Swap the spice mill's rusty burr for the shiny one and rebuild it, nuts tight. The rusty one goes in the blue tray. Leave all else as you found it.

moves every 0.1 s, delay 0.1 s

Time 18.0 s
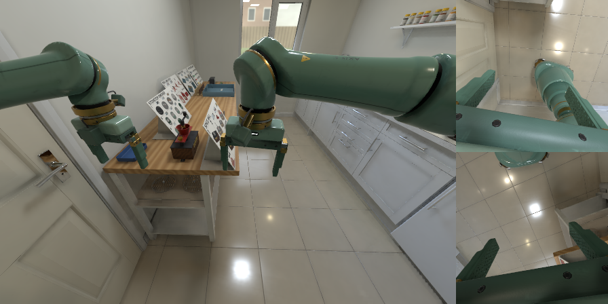C536 R514563315500600500402499520110e578514279 L433565324501600500598499481110e378520278 E514536

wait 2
B501500501
B503500502
R500500500 L500500500 B505500504
B507500505
B508500506
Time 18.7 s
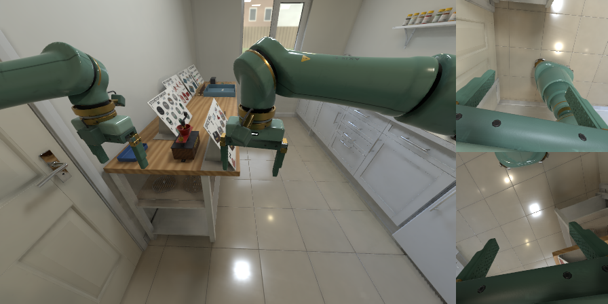C536 R514563315500600500402499520110e578514279 L433565324501600500598499481110e378520278 E514536

B509500507
R500499499 B511500508
B512500509
B513500510
B515500512
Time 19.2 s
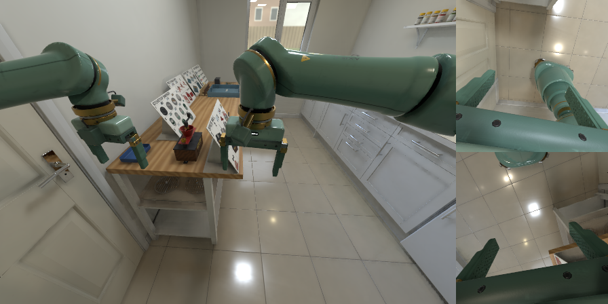C536 R514563315500600500402500520110e578514278 L433565324501600500598499481110e378520278 E514536

L500499499 B517500513
B518501513
B519501514
B520500516
B522500517
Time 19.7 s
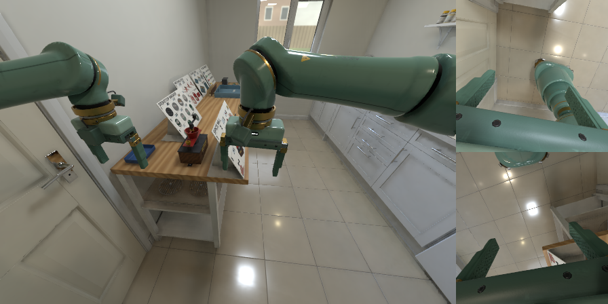C536 R514563315500600500402500520110e578514277 L433565324501600500598499481110e378520277 E514536

B523500517
B524501517
B524501519
B525500520
B527500520
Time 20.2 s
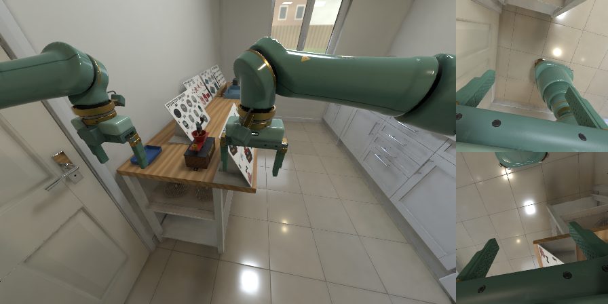C536 R514563315500600500402500520110e578514277 L433565324501600500598499481110e378520277 E514536

B528501520
B528501521
B529501522
B530500523
B530500523
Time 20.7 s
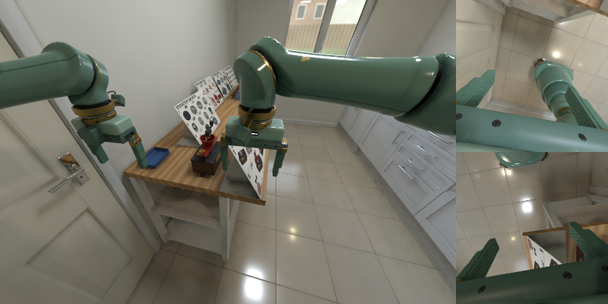C536 R514563315500600500402500520110e578514277 L433565324501600500598499481110e378520277 E514536

B530501523
B531501523
B531501523
B531501524
B531501524
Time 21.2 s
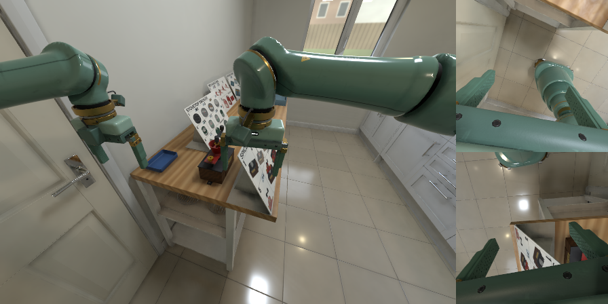C536 R514563315500600500402500520110e578514277 L433564324501600500598499481110e378520277 E514536

B531500523
B532500524
B532501524
B531501524
B531501523
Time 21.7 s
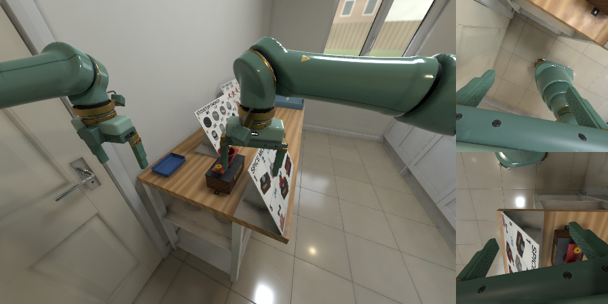C536 R514563315500600500402499520110e578514277 L433564324501600500598499481110e378520277 E514536

B530501523
B530501523
B529500522
B528500521
B528501521
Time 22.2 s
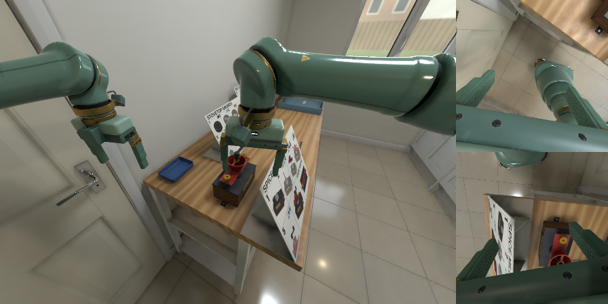C536 R514563315500600500402500520110e578514277 L433565324501600500598499481110e378520277 E514536

B528501521
B526500520
B526500520
B525501519
B524501518
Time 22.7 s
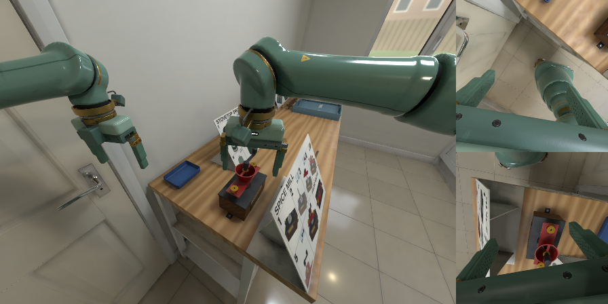C536 R514563315500600500402499520110e578514277 L433564324501600500598499481110e378520277 E514536

B523500517
B521500516
B520500515
B519500514
B517500513
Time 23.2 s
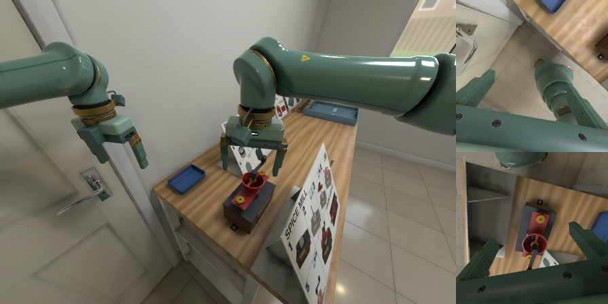C536 R514563315500600500402500520110e578514278 L433564324501600500598499481110e378520277 E514536

B516501513
B515501512
B514500510
B512500509
B511500508
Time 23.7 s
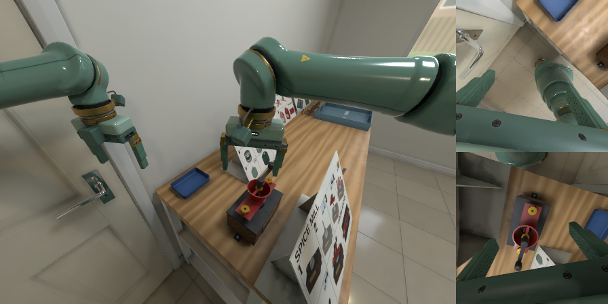C536 R514563315500600500402500520110e578514278 L433565324501600500598499481110e378520277 E514536

B510500507
B508500506
B506500505
B504500503
B503500502
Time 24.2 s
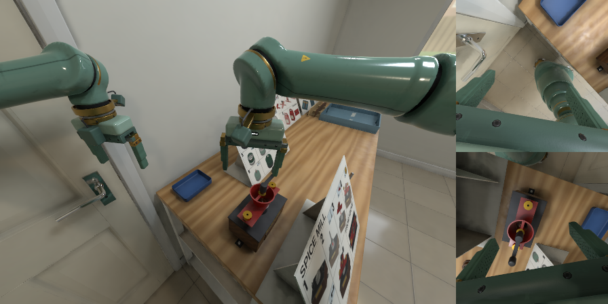C536 R514563315500600500402500520110e578514279 L433565324501600500598499481110e378520278 E514536

hold
hold
hold
hold
E487512
E465534
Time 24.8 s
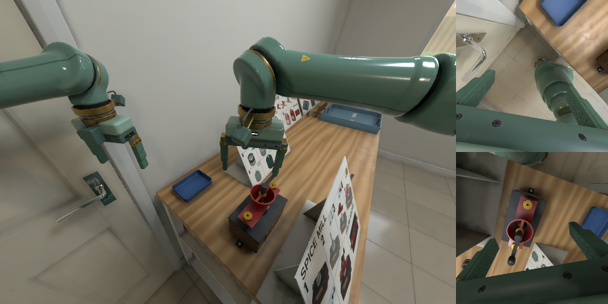C536 R514563315500600500402500519110e578514279 L433564324501600500598499481110e378520278 E514536

E445552
E444554
E461537
hold
hold
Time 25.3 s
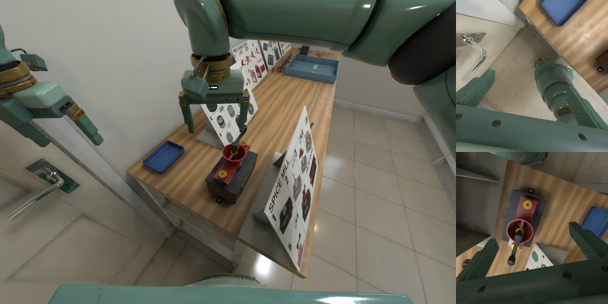C549 R493557318499600500400499497110e563508298 L412559308501600501600499504110e368515251 E501549

hold
hold
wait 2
R508495501500508502460 L510502502501502500460
R517491504501518505460 L522504506502504500460e505498514
R530491508501530508460 L535506509503505500460
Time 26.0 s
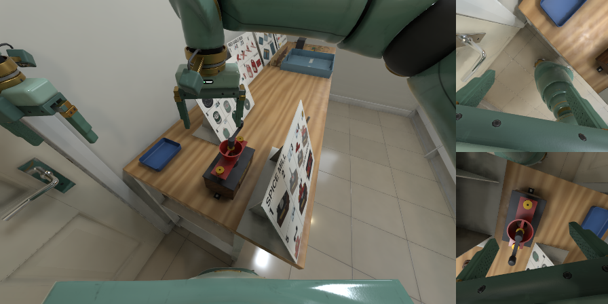C549 R493556319499600500400499499110e564508299 L412559308501600501600499504105e369514250 E500549

R540492511501539510460 L543508511503507499474
R546494512501544511466 L548509513504508499500
R548496512501546512500 L550510514504509499500
R551499514501548512500 L551510514505509499500
R552500515500548512500e552523481 L551510513505509498500
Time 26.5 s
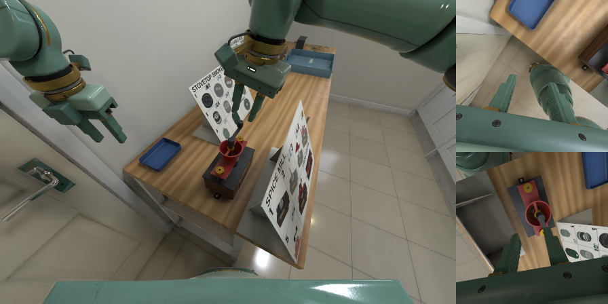C550 R513552324483598509425481563036e590514296 L434564314502600506600499492048e377509265 E500549

R551501514500548512500 L550510513505508498500
R551502514501548512500 L549509514504508499500
R551503514501548512500 L550509514504509499500
R552504514501548512500 L551510513505509498500
R554505515501548511500 L551510513505508498500
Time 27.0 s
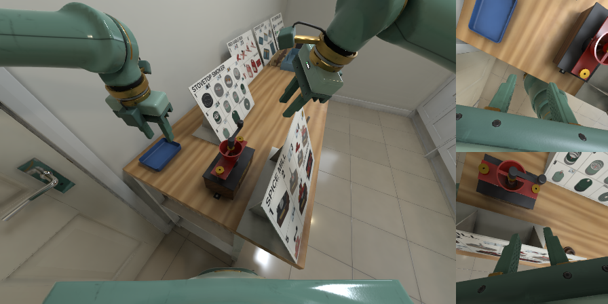C550 R540553332477593530506471596036e614525283 L460569321504599512597499476048e393506282 E500549

R553507514501548511500 L550510513505508498500
R553509514501548512500 L550509514505509499500
R554510513501549512500 L550509514505509499500
R554513513501548511500 L547509513504508499500
R552516512501548511500 L543509512504507499500
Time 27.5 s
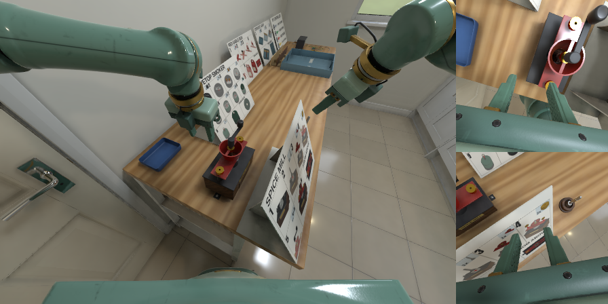C550 R569557339491588546582481554036e626532269 L486574327508598519592499461048e414508295 E500549

R544520509501544510500 L532506509503505499500
R536522507501539509500 L522503506503504499500
R523520504501529507500 L510501504
R513515502501519504500
R506508501501510502500
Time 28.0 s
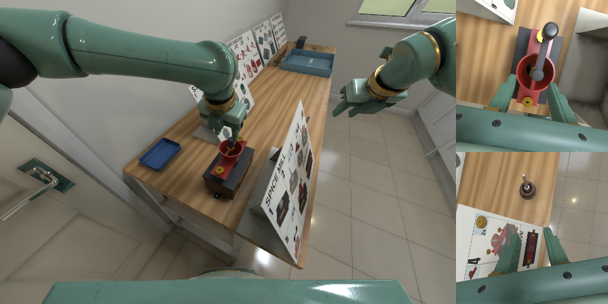C550 R591567344509588547599498483036e630537263 L502577331511597522589500454048e427512300 E500549

hold
hold
L500499499
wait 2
R499499499
L499499499
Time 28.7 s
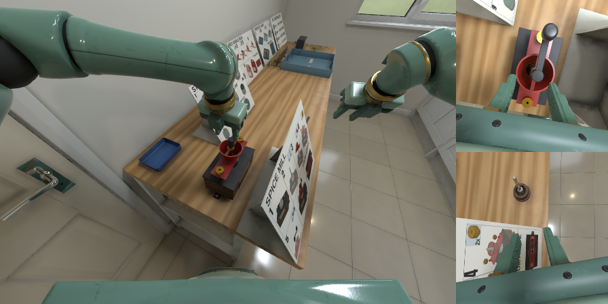C550 R592570344512588547597500475036e630538263 L502577331511597523589500454048e427512300 E500549

R499499499
hold
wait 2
L505507501500500499500
L509515502
L509519503
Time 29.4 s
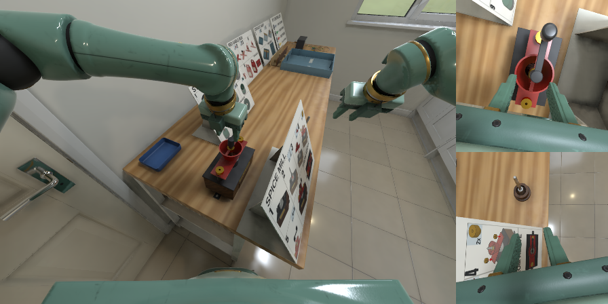C549 R592569344512588547597500475036e630538263 L503579332512597522589500454048e427512301 E500549

L506518503
L503516503
L502514503
L501509502
hold
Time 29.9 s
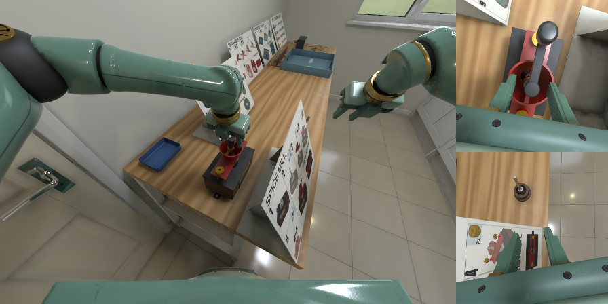C550 R592569344512588547597500475036e630538263 L505588333512597522589500454048e431518303 E500549

L500499499
L500499499500500499460
L500499499500500500460
L500499499500500500466
L500499500
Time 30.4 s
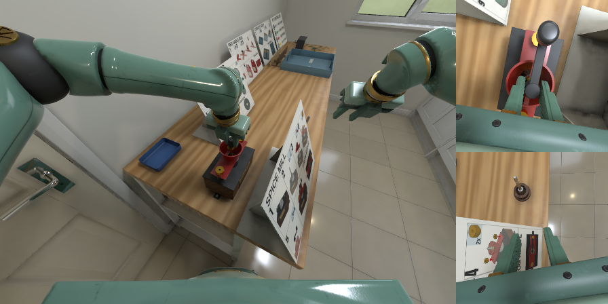C550 R592569344512588547597500475036e630538263 L506588333512597522589499454022e431519303 E500549

hold
hold
L500490499
L499480500
L497474500
L493475499
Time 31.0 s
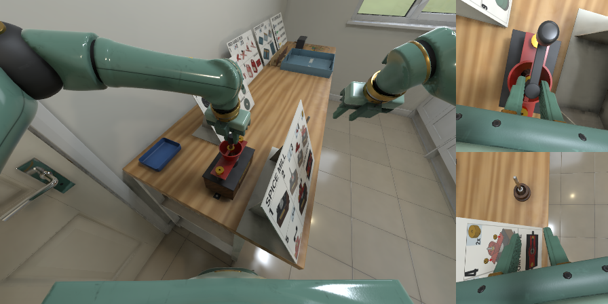C550 R592570344512588547597500475036e630538263 L505583333513597522589499454022e430517302 E500549

L483483499498500501500
L471492500497500502500
L460503500496500502500
L452511500496500502500
L450517499495500502500
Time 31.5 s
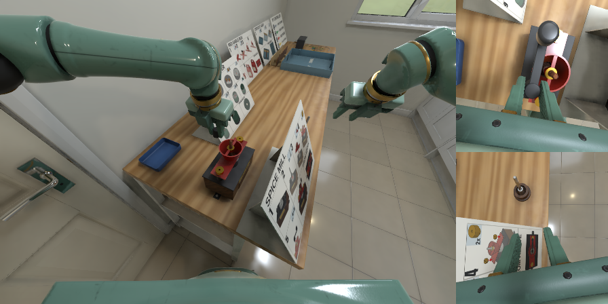C550 R592570344512588547597500475036e630538263 L491579334511598518589499453022e420513299 E500549

L450521499495500503500
L453524499495500503500
L454528499495500503500
L456531499495500503500
L459534500495500503500
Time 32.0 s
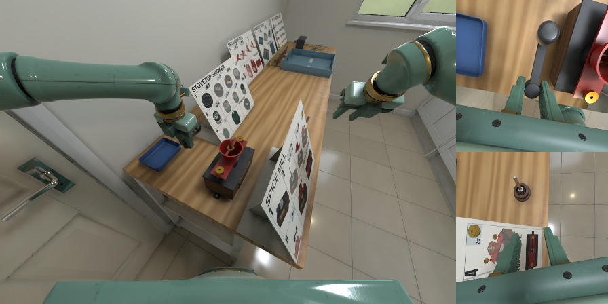C550 R592570344512588547597500475036e630538263 L466591334506599510588499453022e402522294 E500549

L463537499495500502500
L466541499496500502500
L472545499496500503500
L478547499496500503500e501521501
L486544498497500502500
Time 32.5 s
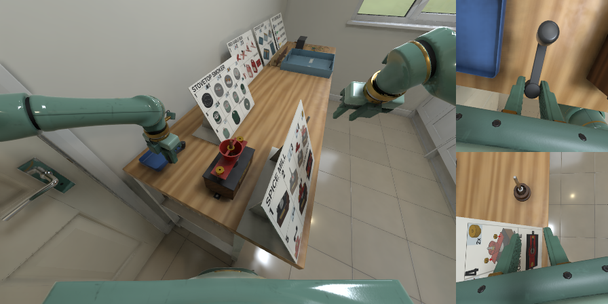C550 R592569344512588547597500475036e630538263 L449614334502600500588499453022e395534291 E500549

L492539498498500501500
L497531499499500501500
L499524500
L500517499
L500511499
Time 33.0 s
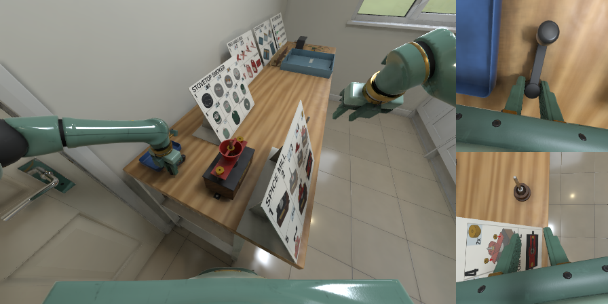C550 R592570344512588547597500475036e630538263 L445632334500600497589499453022e397544292 E500549

L500505499
L500505499
hold
hold
L500505499499500500522
hold
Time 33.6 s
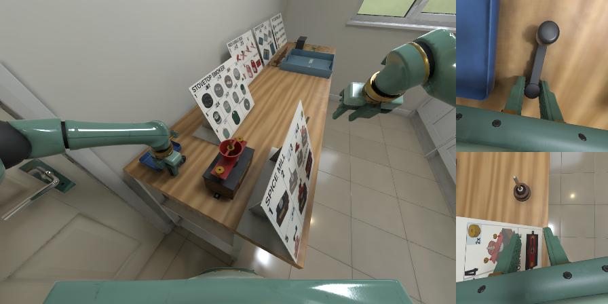C549 R592570344512588547597500475036e630538263 L445633334500600498589499453022e398545292 E500549

hold
hold
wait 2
L500489501
L501477501500502499500
L503472500500510499500
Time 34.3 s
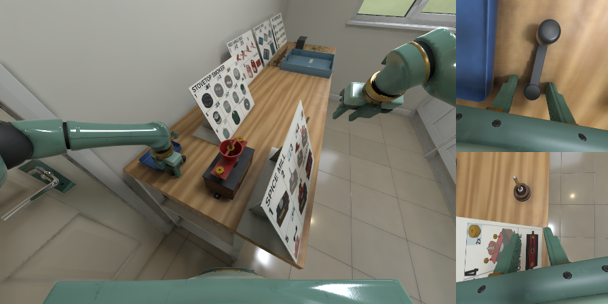C550 R592570344512588547597500475036e630538263 L445632334500600497589499454044e398545292 E500549

L505475498500521500500
L510477496500534499500
L514479495499544499497
L516480494499549500500
L518481493500550500500
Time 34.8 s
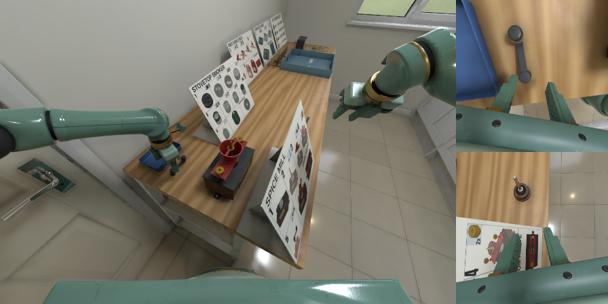C550 R592570344512588547597500475036e630538263 L449619333500600497558498418041e396540292 E500549

L519482492500551499500
L520483492499551499500
L520483493499551499500e507496505
L520484493499550499500
L521484492500550499500
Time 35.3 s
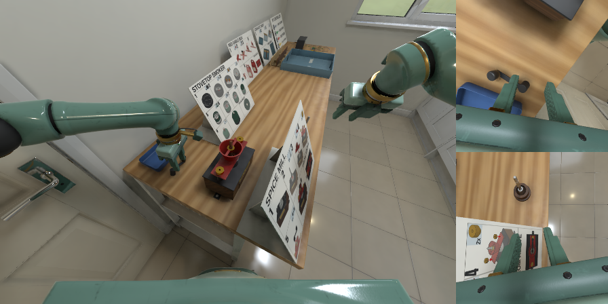C549 R592570344512588547597500475036e630538263 L459610329499600498469498405041e399539294 E500549

L521484492500550499500
L521484492500550500500
L521485492500550500500
L522486492499551499500
L522486491499551499500
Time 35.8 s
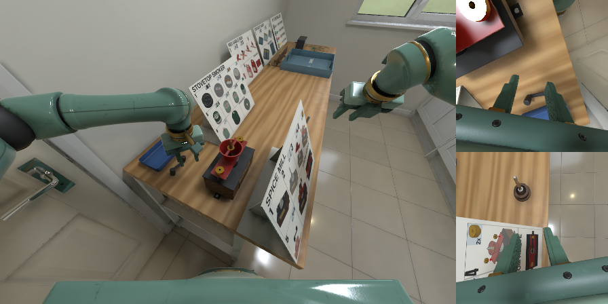C550 R592570344512588547597500475036e630538263 L470601325498600500405499468041e405538297 E500549

L521486491500550499500
L522486492500551499500
L522487492499551500500
L523487491500551500500
L523488491500550499500
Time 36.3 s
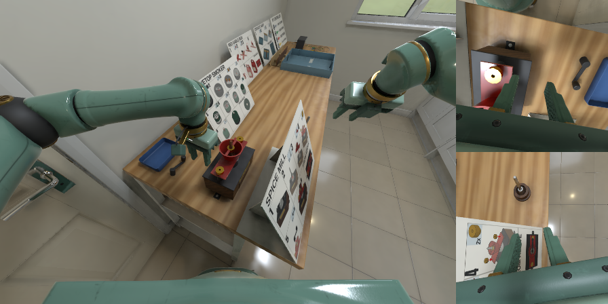C549 R592570344512588547597500475036e630538263 L482594320500600500418500558041e412540300 E500549

L523489491499550499500
L522493491499546499500
L520496492500540499500
L514500494500530499500
L509502496500520500500
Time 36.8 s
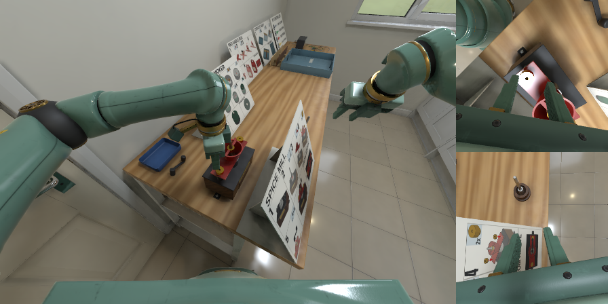C550 R592570344512588547597500475036e630538263 L493590316501600500490500599041e422544302 E500549

L504502498500511500500
L501501499
hold
hold
L499508499
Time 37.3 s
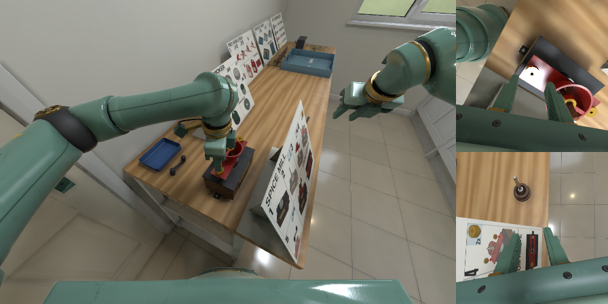C550 R592570344512588547597500475036e630538263 L496591315501600500510500600041e424547303 E500549

L499516499501499500500
L499521499
L500520499
L500518499
L500514500
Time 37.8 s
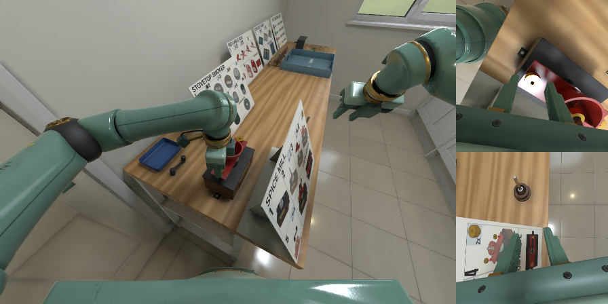C550 R592570344512588547597500475036e630538263 L495599314501600500509500600041e424553302 E500549

L500508500
hold
hold
L500499499500500500460
hold
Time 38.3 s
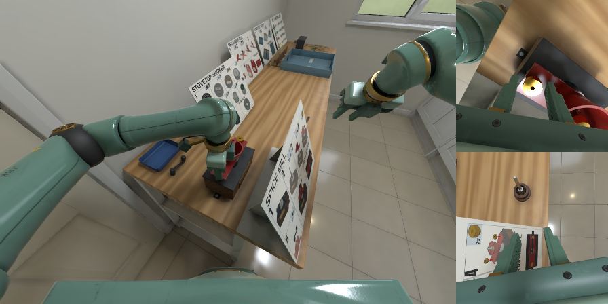C550 R592570344512588547597500475036e630538263 L495602315501600500509499600039e424556301 E500549

hold
hold
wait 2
L499499499500476500500
L499499499500453500500
L499499499500443500500
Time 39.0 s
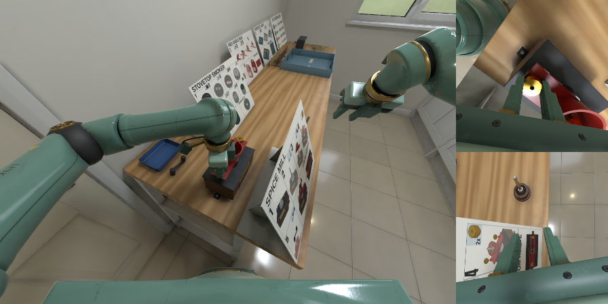C550 R592570344512588547597500475036e630538263 L495602315501600501487499599025e424555301 E500549

L499499499500442499500
L499499499500441499500e499486502
L499499499499442499500
L500499499499442499500
L500499498499441499500
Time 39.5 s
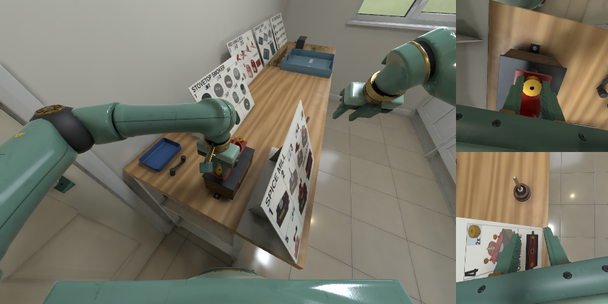C550 R592570344512588547597500475036e630538263 L495602315501600501408501539025e423547302 E500549

L500499498499441499500
L500499498499443499500
L500499498500442499500
L500499498500442499500
L500499499500442499500
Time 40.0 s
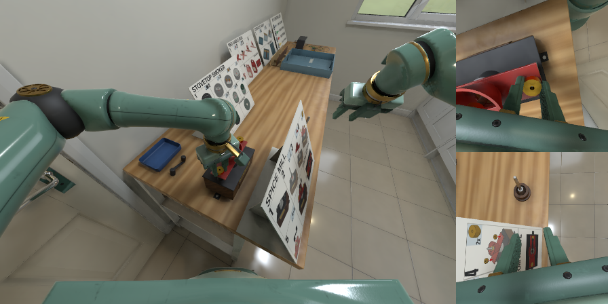C550 R592570344512588547597500475036e630538263 L495602315501600501415501448025e424538303 E500549

L500499499500442499500
L500499499500443499500
L500500499500443499500
L500500499500443499500
L500500499500442499500
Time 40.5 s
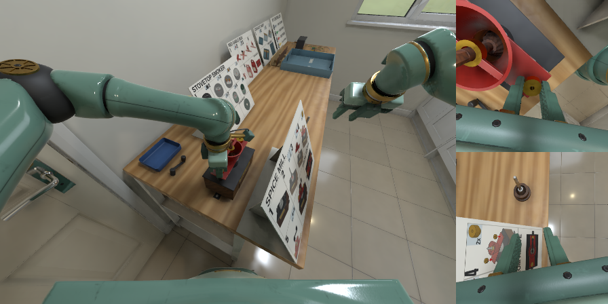C550 R592570344512588547597500475036e630538263 L495602315500600500513500401025e426529304 E500549

L500500499500442499500
L500500500500443499500
L500500500500444499500
L500500500500443499500
L500500500500442499500
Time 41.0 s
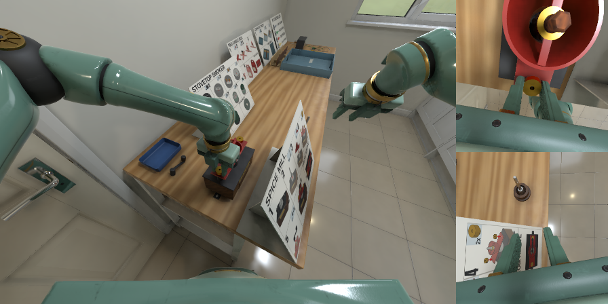C549 R592570344512588547597500475036e630538263 L495602315501600500592499462025e429519303 E500549

L500500500500442499500
L500500500500443499500
L499500500500446499510
L499500500500466500500
L499499500501488500500
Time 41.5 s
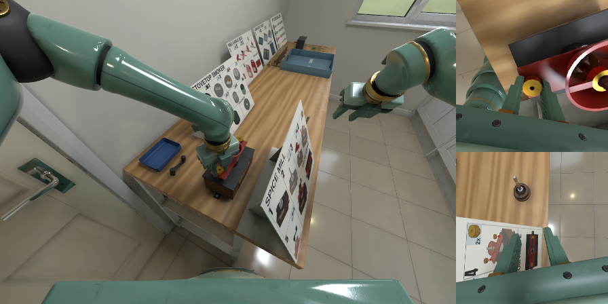C549 R592570344512588547597500475036e630538263 L495603315501600500582499557035e435510301 E500549

L500498500501498499500
L500499499500504499500
L500500499500524500500
L500500500500545501500
L500500500500555500500
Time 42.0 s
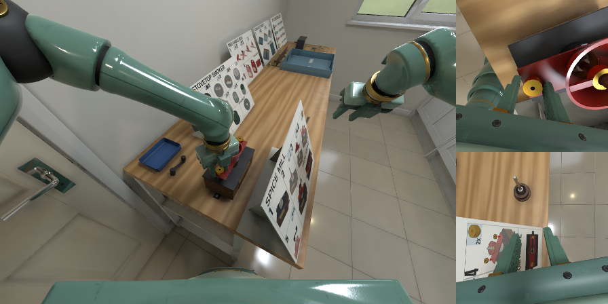C549 R592570344512588547597500475036e630538263 L495602315501600501591499541035e434510301 E500549

L500500500500557500500
L500500500501557500500
L500500500501557500500
L500500499500557500500
L500500499500557501500
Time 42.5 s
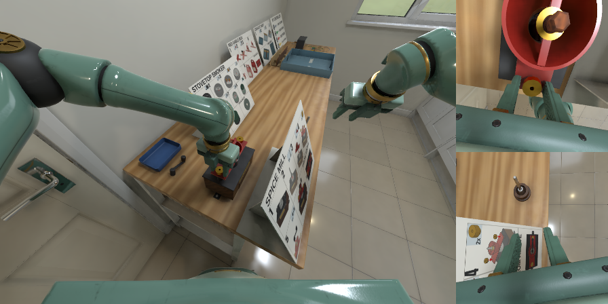C550 R592570344512588547597500475036e630538263 L495602315502600500581499442035e429520303 E500549

L500500500501557501500
L500500500501557500500
L500500499500557500500
L500500499500556500500
L500500499501557501500
